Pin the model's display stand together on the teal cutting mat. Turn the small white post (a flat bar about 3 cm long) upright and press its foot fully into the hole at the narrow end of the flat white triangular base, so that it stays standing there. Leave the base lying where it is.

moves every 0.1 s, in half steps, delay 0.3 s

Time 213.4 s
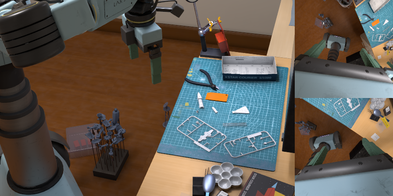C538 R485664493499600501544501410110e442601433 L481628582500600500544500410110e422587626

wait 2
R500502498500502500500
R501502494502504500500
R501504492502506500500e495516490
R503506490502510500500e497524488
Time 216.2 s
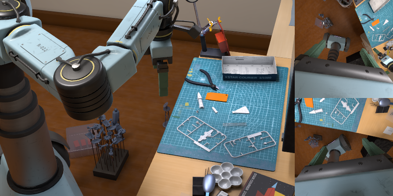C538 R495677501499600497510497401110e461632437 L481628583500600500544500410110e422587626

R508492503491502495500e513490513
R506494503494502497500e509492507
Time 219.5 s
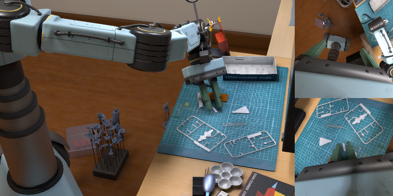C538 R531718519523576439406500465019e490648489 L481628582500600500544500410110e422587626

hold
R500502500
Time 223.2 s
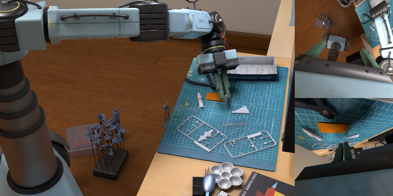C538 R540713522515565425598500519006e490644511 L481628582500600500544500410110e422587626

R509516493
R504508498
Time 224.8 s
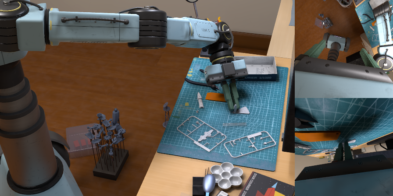C538 R545718518516564425598499520006e489649513 L481628582500600500544500410110e422587626

R500490500
hold
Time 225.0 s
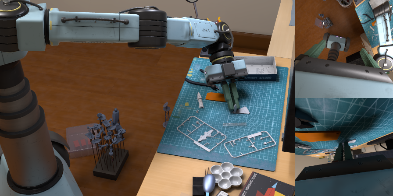C538 R545718518516565425598499520006e489648512 L481628582500600500544500410110e422587626

hold
R500500500
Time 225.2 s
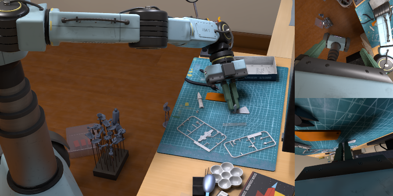C538 R545718518516566426598499520006e490647511 L481628582500600500544500410110e422587626

hold
hold
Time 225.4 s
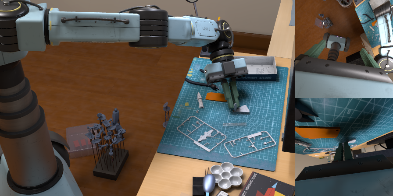C538 R545717518516566426598499520006e490647511 L481628582500600500544500410110e422587626

R500504500
R500508500
R500508500
R500504500500500500511
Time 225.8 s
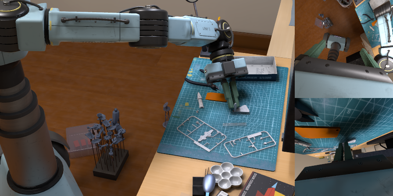C538 R545717518516566426598499520006e490647511 L481628582500600500544500410110e422587626

hold
hold
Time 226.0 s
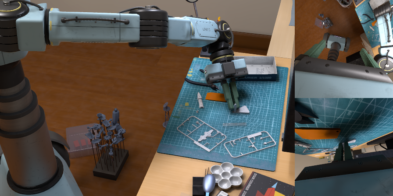C538 R545718518516566426598499520006e489648512 L481628582500600500544500410110e422587626

hold
R500498502500500500510
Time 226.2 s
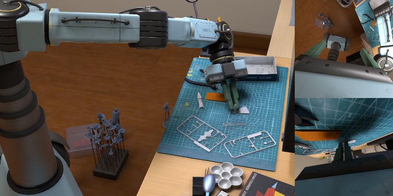C538 R545718518516566426598499520017e489648512 L481628582500600500544500410110e422587626

R497484508
R494468517500500500520
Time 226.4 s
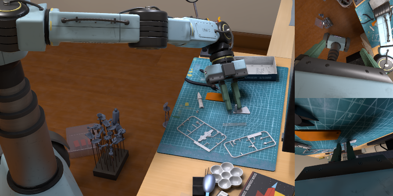C538 R545718518516566426598499520017e489648512 L481628582500600500544500410110e422587626

R488448525
R481434532500500500526e506452497
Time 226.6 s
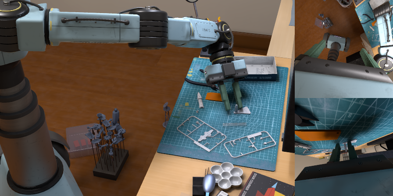C538 R545718519516565426598499520027e490647512 L481628582500600500544500410110e422587626

R477428534e506448503
R473428535500502502520
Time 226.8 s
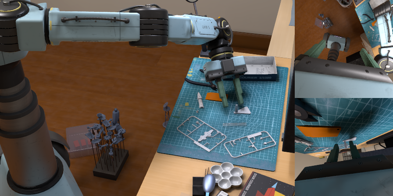C538 R544714521516565426598499520046e490644511 L481628582500600500544500410110e422587626

R471430535
R471432535
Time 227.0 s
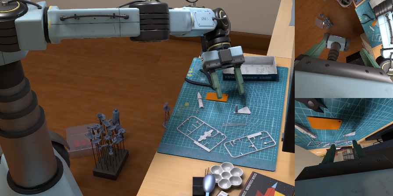C538 R541706524516565426598499520066e491638511 L481628582500600500544500410110e422587626

R477446528
R482462520
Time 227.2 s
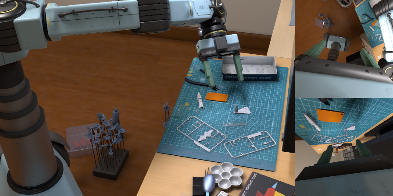C538 R538698528516566426598499520081e491633511 L481628582500600500544500410110e422587626

R491480509
R496494502
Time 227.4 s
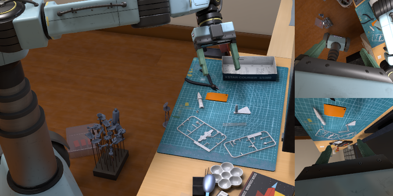C538 R535691532516566426598499520081e491630511 L481628582500600500544500410110e422587626

hold
hold
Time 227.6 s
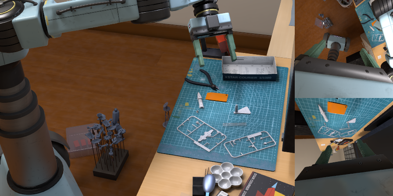C538 R534687533516566426598499520081e491629511 L481628582500600500544500410110e422587626

hold
hold
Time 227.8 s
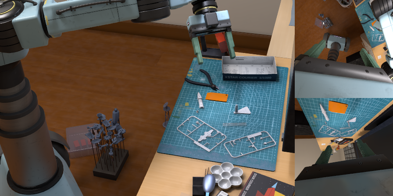C538 R534687533515565426598500520081e491629512 L481628582500600500544500410110e422587626

hold
hold
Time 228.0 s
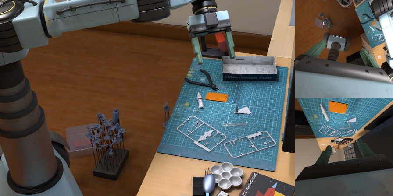C538 R534687533515565426598500520081e491629512 L481628582500600500544500410110e422587626

hold
hold
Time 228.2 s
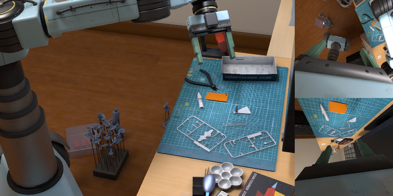C538 R534687533515565426598500520081e491629512 L481628582500600500544500410110e422587626

hold
hold
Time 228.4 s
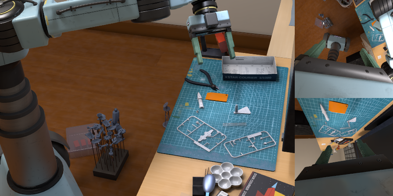C538 R534687533515565426598500520081e491629512 L481628582500600500544500410110e422587626

done
